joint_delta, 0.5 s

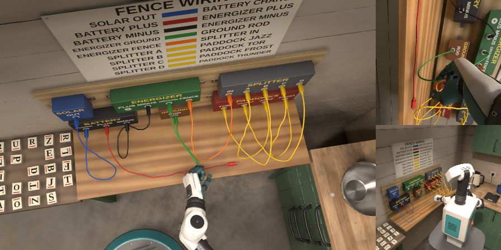R joints -32 51 124 -21 -50 12, 382 -444 80, 36 -74 -57, 91 41 4, 12, tips 16 28 124, 15 67 125, 7 44 74, -10 40 66, -21 39 59. Torso joints 429. Base. Camera 244 -340 1293, 26 -8 -96, -29 -96 0

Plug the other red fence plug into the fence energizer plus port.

R520510343454541598501t500500500i500499500m499500501r500501499l500500500 B500500500
